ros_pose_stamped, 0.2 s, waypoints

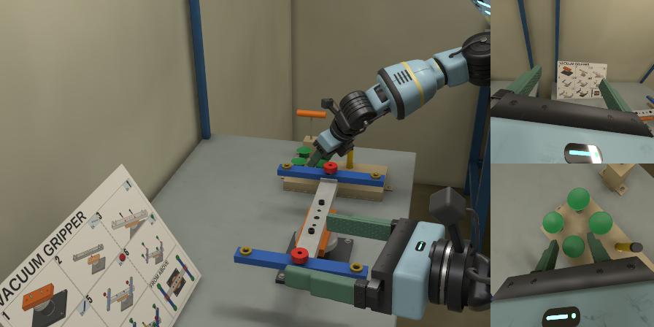R 637 -464 83, 48 -26 -84, -49 -87 0, 55. L 472 370 438, 99 -15 -8, -16 -98 -9, 110. Base. Camera 373 870 825, 29 -83 -48, -95 -31 -5
right_pose: {position: {x: 0.6366, y: -0.4643, z: 0.0834}, orientation: {x: 0.928, y: -0.240, z: 0.276, w: 0.071}}
right_gripper: {position: 0.0547}
left_pose: {position: {x: 0.4720, y: 0.3696, z: 0.4379}, orientation: {x: 0.728, y: -0.092, z: 0.680, w: 0.021}}
left_gripper: {position: 0.1100}
base: {forward: 0.0000, left: 0.0000, turn_left: 0.000}

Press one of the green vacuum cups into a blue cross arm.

right_pose: {position: {x: 0.6366, y: -0.4643, z: 0.0694}, orientation: {x: 0.928, y: -0.240, z: 0.276, w: 0.071}}
left_pose: {position: {x: 0.4720, y: 0.3697, z: 0.4371}, orientation: {x: 0.728, y: -0.092, z: 0.679, w: 0.021}}
base: {forward: 0.0000, left: -0.0001, turn_left: 0.000}
